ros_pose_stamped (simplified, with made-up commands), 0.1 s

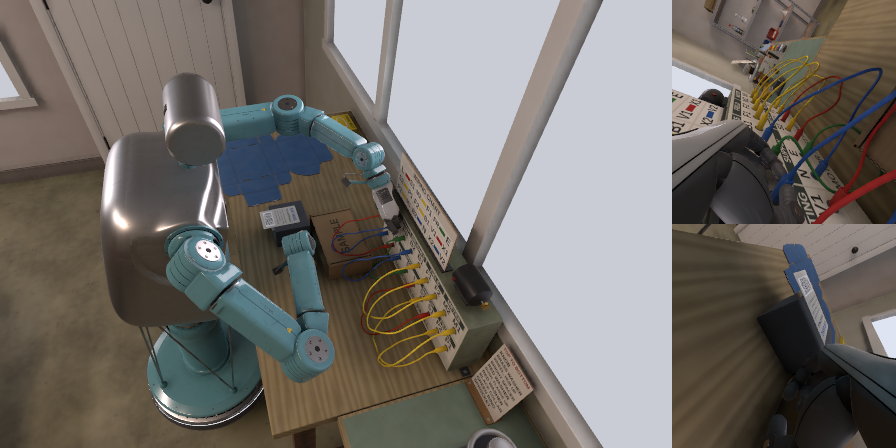R 398 -53 794, 38 0 -93, 0 100 0, 10, tips 17 29 107, 18 65 108, 6 43 74. L 628 -101 903, 32 -9 -94, 2 100 -9, 1, tips 18 -35 106, 18 -58 107, 6 -45 63. Base. Camera 206 -841 1800, 22 65 -73, 96 -29 3
right_pose: {position: {x: 0.3982, y: -0.0531, z: 0.7941}, orientation: {x: 0.000, y: 0.981, z: -0.001, w: 0.192}}
right_gripper: {position: 0.0105}
right_thumb: {thumb_x: 0.0173, thumb_y: 0.0287, thumb_z: 0.1065}
right_index: {index_x: 0.0175, index_y: 0.0652, index_z: 0.1077}
right_middle: {middle_x: 0.0063, middle_y: 0.0432, middle_z: 0.0743}
left_pose: {position: {x: 0.6276, y: -0.1006, z: 0.9025}, orientation: {x: 0.003, y: 0.986, z: -0.045, w: 0.162}}
left_gripper: {position: 0.0014}
left_thumb: {thumb_x: 0.0180, thumb_y: -0.0351, thumb_z: 0.1057}
left_index: {index_x: 0.0184, index_y: -0.0576, index_z: 0.1074}
left_middle: {middle_x: 0.0064, middle_y: -0.0454, middle_z: 0.0627}
base: {forward: 0.0000, left: 0.0000, turn_left: 0.000}

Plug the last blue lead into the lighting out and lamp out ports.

right_pose: {position: {x: 0.3986, y: -0.0531, z: 0.7938}, orientation: {x: 0.000, y: 0.981, z: -0.001, w: 0.192}}
right_gripper: {position: 0.0107}
right_thumb: {thumb_x: 0.0172, thumb_y: 0.0285, thumb_z: 0.1065}
right_index: {index_x: 0.0175, index_y: 0.0649, index_z: 0.1077}
right_middle: {middle_x: 0.0065, middle_y: 0.0430, middle_z: 0.0740}
left_pose: {position: {x: 0.6374, y: -0.0978, z: 0.9026}, orientation: {x: 0.003, y: 0.986, z: -0.045, w: 0.162}}
left_gripper: {position: 0.0000}
left_thumb: {thumb_x: 0.0190, thumb_y: -0.0480, thumb_z: 0.0992}
left_index: {index_x: 0.0214, index_y: -0.0440, index_z: 0.0988}
left_middle: {middle_x: 0.0064, middle_y: -0.0455, middle_z: 0.0627}
base: {forward: -0.0001, left: 0.0000, turn_left: 0.000}
